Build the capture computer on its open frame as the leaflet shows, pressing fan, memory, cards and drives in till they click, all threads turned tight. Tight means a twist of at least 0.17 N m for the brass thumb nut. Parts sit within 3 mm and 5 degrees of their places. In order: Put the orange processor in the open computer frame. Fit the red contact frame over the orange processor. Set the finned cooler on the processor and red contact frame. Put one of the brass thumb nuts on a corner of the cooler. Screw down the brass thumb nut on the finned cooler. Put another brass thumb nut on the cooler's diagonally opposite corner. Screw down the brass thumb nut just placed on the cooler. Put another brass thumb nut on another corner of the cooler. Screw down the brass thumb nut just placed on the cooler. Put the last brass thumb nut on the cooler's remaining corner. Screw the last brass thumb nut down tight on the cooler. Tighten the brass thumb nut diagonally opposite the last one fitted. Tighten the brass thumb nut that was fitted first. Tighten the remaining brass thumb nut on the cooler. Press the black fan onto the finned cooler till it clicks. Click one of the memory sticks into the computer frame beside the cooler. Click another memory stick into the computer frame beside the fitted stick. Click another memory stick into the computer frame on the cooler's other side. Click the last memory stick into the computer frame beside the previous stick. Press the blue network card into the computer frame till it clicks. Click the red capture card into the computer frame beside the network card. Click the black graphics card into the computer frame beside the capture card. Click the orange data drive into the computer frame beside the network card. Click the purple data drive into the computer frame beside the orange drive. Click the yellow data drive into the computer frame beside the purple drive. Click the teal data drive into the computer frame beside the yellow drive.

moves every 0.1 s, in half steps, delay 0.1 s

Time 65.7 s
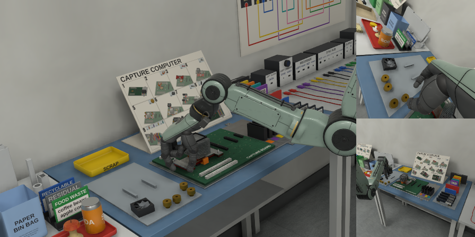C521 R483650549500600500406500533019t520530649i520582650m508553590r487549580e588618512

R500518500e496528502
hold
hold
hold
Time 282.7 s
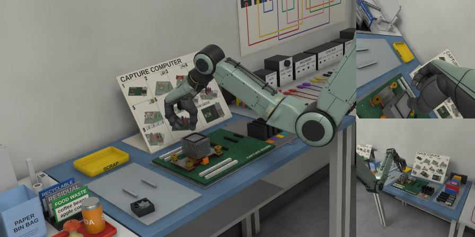C521 R487633590509597521415497552032t519531649i531582650m508582650r487548579e575617526

R468512492505466494500
R470514493504468495500
R474520494505472497500
R481538495504480498500
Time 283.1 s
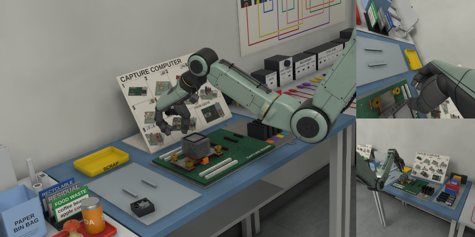C521 R480636588508596527404500529032t519531649i531582650m508582650r487548579e572615528

R488560495501486498500
R496578499
R500580500
R500564500
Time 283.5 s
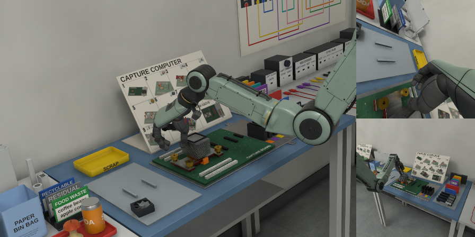C521 R477650588507596528402501521032t519531649i531582650m508582650r487548579e574616527

R501544498
R501520498
hold
hold
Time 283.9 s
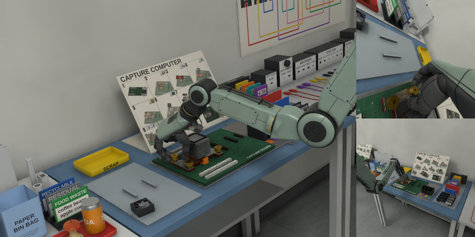C521 R477658588507596528402501521032t519531649i531582650m508582650r487548579e576617525

Rt500503500i500497500m500498500
Rt500507500i500494500m500494500
Rt500510500i500491500m500491500
Rt500510500i500499500m500490500
Rt500505499i500501499m500495500
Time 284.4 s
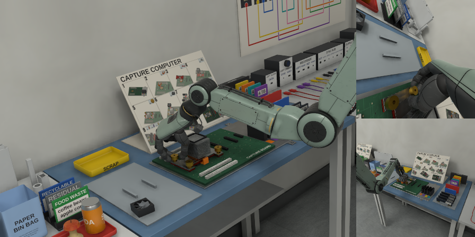C521 R477658588507596529402500521021t519537649i531578651m508576650r487548579e576617525

Ri499494498m500499499
Rt501514495i498487497m500495497r500500498
Rt502523492i498483496m500490495r500500496
Rt503527490i497483495m499488495
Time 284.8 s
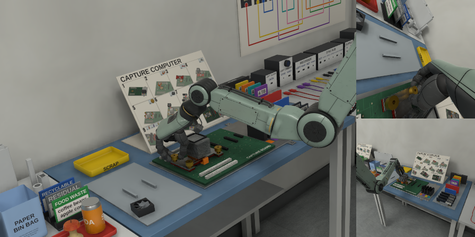C521 R477658588507596528402500521016t520540648i531577650m508573650r487548579e576617525

Rt503528488i497482494m499488494r500500496
Rt504531487i497481494m499487494r500500497
Ri497480493r500500497
Rt504532486r500501497
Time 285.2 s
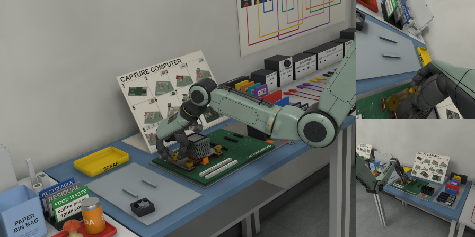C521 R477658588506596528402500521013t519542648i532576650m507572649r487548574e576617525

Rm500487494r500501497
hold
R500500500501502498500r500501497
R500500500501506498500
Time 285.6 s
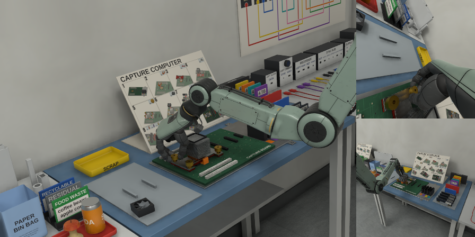C521 R477658588506596528402500521013t519542648i532576650m508571649r487549570e576617525

R500498500500514500500
R499498502500526500500r500502499
R499500502501534498500
R499498502501538498500
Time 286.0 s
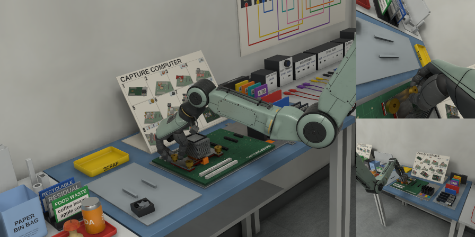C521 R477658588509596527405500532013t519542648i532576650m508571649r487551568e575617524

R497498503501538498500
R497500503501536498500
R497500503501536498500
R497498503500536500500
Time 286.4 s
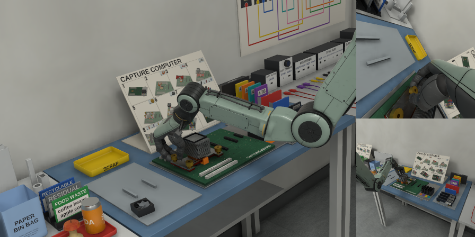C521 R477658587517596524418501558013t519541648i532575650m508571649r487552567e571615523

R499498504501536498500
R498500506501536498500
R498500506501536498500
R501498506501536498500t506531487i496483494m499489494
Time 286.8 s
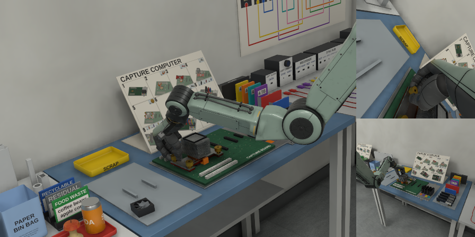C521 R477658587523596518437500578013t518541648i532575650m508571649r487552567e565612523

R501498506500524500500t503516495i498492497m500494497
R501500506500506500500t501500500i500501500m501500500
R502498504501494498500t501500500m500501500
R503498503500490497500m500501500
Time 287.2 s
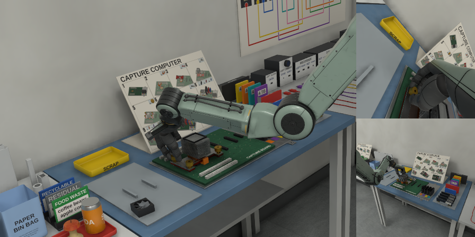C521 R477658587525596514451500587015t518539649i532574650m508571649r487552567e560609523

R502502501498490499500t500501499i500501500m500502500
R500502500500490500500t499501499i500501500m500502500
R500502500500490500500t499497499i500505500m500506500r500499501
R502500501500490500500t499493500i499507500m500508501r500498506
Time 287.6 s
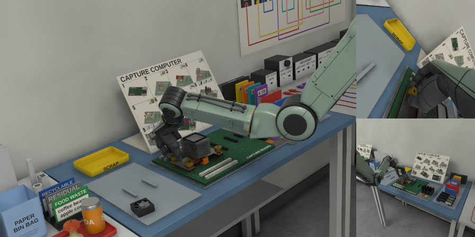C521 R477658588525595516445500584019t519536649i532577650m508573649r487552567e562610523

R503500500500484500500t500493500i499505500r500497508
R501500498500472500500t500497500i499501500r500497508
R501500498500466500500t501500500i499498500r500499506
R503500497499464502500m500501500r500500504
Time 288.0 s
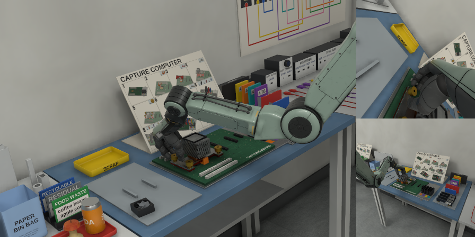C521 R477658588523595520434500575033t519530648i531583650m508580650r487549575e565612523

R504500498497464500500
R503500500498464499500
R503502500500464500500
R503502500499464502500
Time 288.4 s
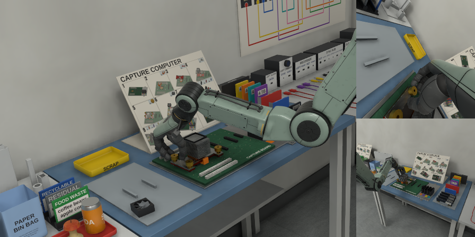C521 R477658588517595525416501554031t519531648i531581650m508581650r487549579e571615523

R503500500499466502500t500503500i500496500m500496500
R503500500500470500500t500507500i500493500m500493500
R503500500500478500500t500509500i500490500m500490500
R502500501500486500500t500510500i500500499m500495500
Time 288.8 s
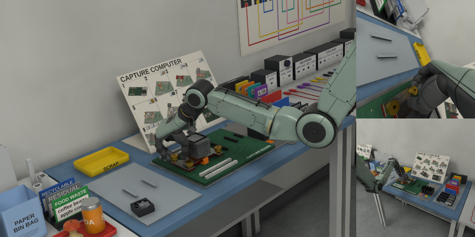C521 R477658588510595528405500531026t520534648i531579650m508578650r487549579e575617524

R501502498498490499500t500503500m500495500
R504502498498492499500t500504499i499491498m500497499
R503500500500492500500t502515494i498483497m499491496r500500497
R500500500500492500500t503524491i497480495m499487494
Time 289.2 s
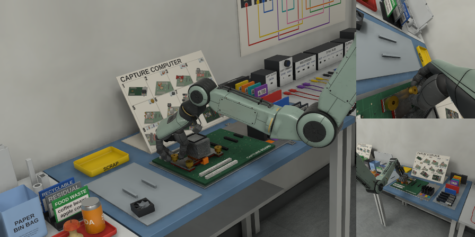C521 R477658588507595529402501522017t519540649i531579650m508572650r487549579e576617525

Rt503526489i497480493m499487493r500500496
R503500500500504500500t503530488i497479493m499487494r500500497
R503500500500508500500t504531487m499487493r500500497
R503500500498510499500i495479493r500500497
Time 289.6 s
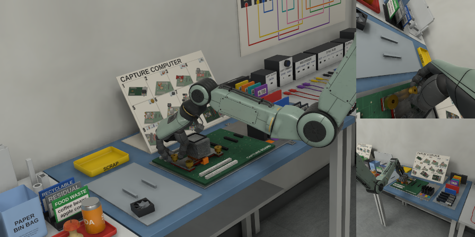C521 R477658588506596529402500519013t520541648i532576651m507570649r487549575e576617525

R500500500500518500500r500501497
R500500500501528498500
R499500502501534498500r500501497
R499500502501538498500
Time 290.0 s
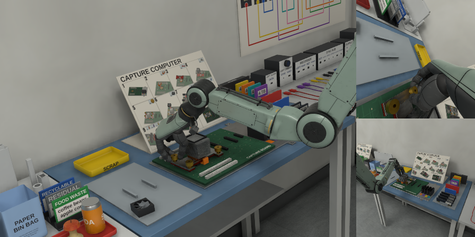C521 R477658587510596528405500532012t519541648i531576651m507570649r487550571e575617524

R500500503501538498500r500501497
R500500503501538498500t505527489i497481493m500488494
R500500503501538498500t507529488i497480493m500487494r500502498
R502500504501536498500t508531487m500486493
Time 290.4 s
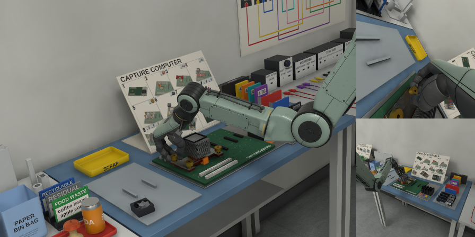C521 R477658587517596524418500557012t516541648i532575651m507570649r487551568e571615523

R500498503501536498500t509531487i495481493
R497498500501536498500t508527489i495481493m500494497
R496498502501536498500t508520492i495484494m501499499
R496498502500536500500t509524491i496482494m500497499
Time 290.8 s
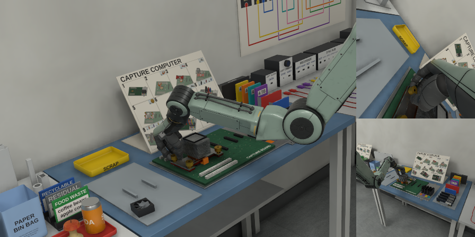C521 R477658588523596518437500578008t516542647i532575651m507565647r487552567e565612523

R499496502500528500500t511528489i496481493m500495498
R499496502t511531487i496480493m500493497
Rt512531487
hold
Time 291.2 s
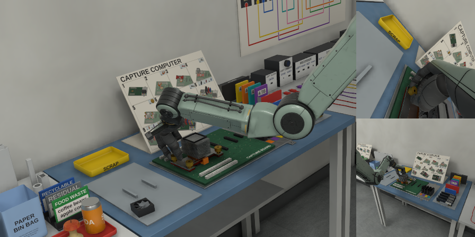C521 R477658588526596514453500588009t515542647i533573650m508565647r487552567e560609523

Rt512530488m499494497
R498498499500498500500t506515495i497491497m500497498
R497498497500496500500t500500499i500501500m501500500
R497498497500494500500t500499500m500501500
R495496496498492499500m500501500
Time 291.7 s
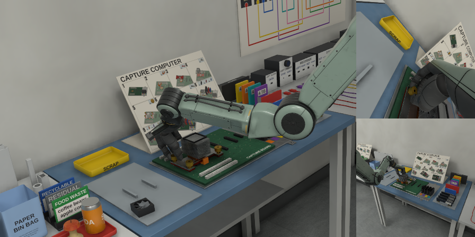C521 R477658588526596515451500587010t514541647i533574650m508566647r487552567e560609523

R494498495498490499500t501500500i500501500
R495498493500490500500t501500500m500502500
R495498493500490500500t501496500i500505500m500506500r500499501
R492498494500490500500t504491501i499507500m500514501r500498506
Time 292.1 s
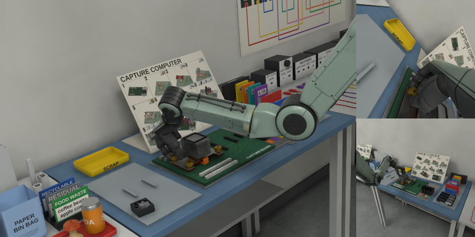C521 R477658588525595516446500584014t514538648i533576651m508568648r487552567e562610523

R494500495500482500500t504492501i498505500m501515501
R501502496500472500500t503496501r500499506
R504500498500466500500i499499499m500502501r500499506
R506500499499464502500t501501500m500498500r500499506
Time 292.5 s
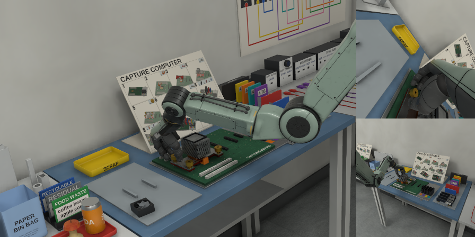C521 R476657587523595520434500575033t518530649i531582651m508583649r487550573e565612522

R503500500499464502500m500497501r500499504
R503502500500464500500r500499502
R501500498500464500500
R504502498497464500500i500501500r500500501
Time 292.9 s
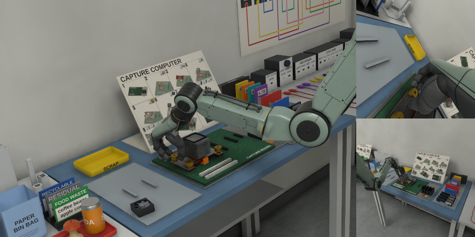C521 R476657587516595525416500554031t519531649i531581650m508581650r487549579e571615523

R503500500497466500500t500503500i500497500m500496499
R503500500500470500500t500507500i500494500m500492499
R503500500500478500500t500510500i500491500m500490500
R502500501500486500500t500509500i500491500m500495500
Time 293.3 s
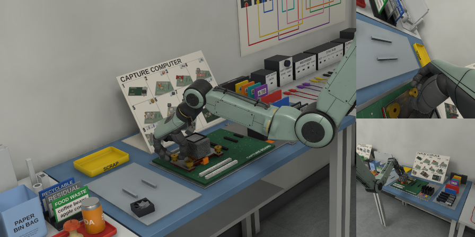C521 R476657587510595528405501531024t519534649i531578650m508577650r487549580e575617524

R500500500500490500500t500499500i500496500m500501500
R500502500500492500500t501508498i499498499m499495498
R502502501497492500500t502521493i498492497m499488495r500500497
R502500501498492499500t502527490i498490496m499486494r500500496
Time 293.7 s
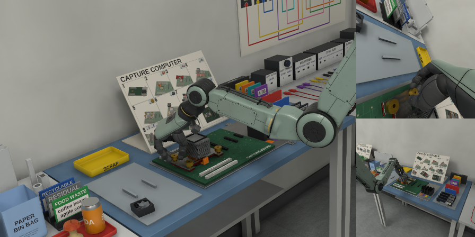C521 R476657587507595529402500522018t520537649i531573650m508575650r487549580e575617525

R500500500500496500500t502527490i498488496m499486494
R500500500500502500500t501524491i498489496r500500497
R499500502500508500500t501525491r500500497
R499500502500510500500t501523492m500487495r500500497
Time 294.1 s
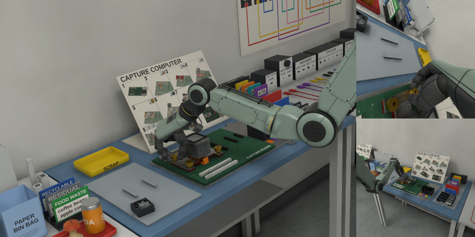C521 R476658587506596529402501519014t520539648i530572650m507573650r487549576e576617525

Rr500500497
R499500502500502500500r500501497
Rr500501497
Rt501527490i498488496m499485494r500501497
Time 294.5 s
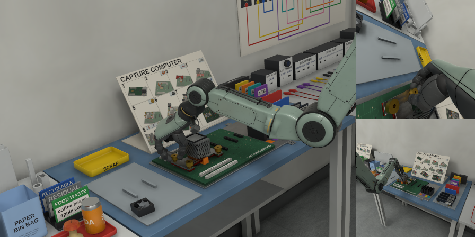C521 R476658587508596528403501524015t520539649i530572649m508573650r487549571e575617525

Rt502532487i498486495m499483492
R499500502500510500500t502534486i498485495m499482492r500501498
R499500502500524500500r499502499
R499500502500532500500
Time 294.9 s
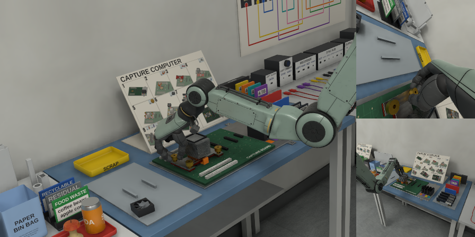C521 R476658587509596528404501527014t520539649i531571649m509573650r487550568e575617525

R499500502500536500500t502527490i498491497m499485494r500501499
R499500502503536500500t503526491m499486494
R499500502501534498500t505527490
R500500503500534500500t506529489i498491496m498484493
